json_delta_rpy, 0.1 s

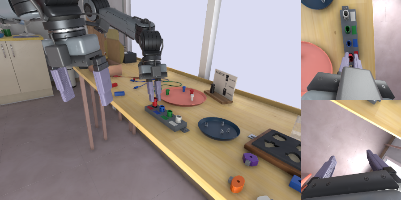R 386 39 164, 2 12 -99, 82 56 8, 94. L 263 311 52, 31 -9 -95, -27 -96 0, 15. Base. Camera 752 -43 312, -75 52 -41, 56 83 1

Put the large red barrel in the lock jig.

{"left": {"position": {"x": 0.5, "y": 0.5, "z": -2.4}, "grip": 0.11}}
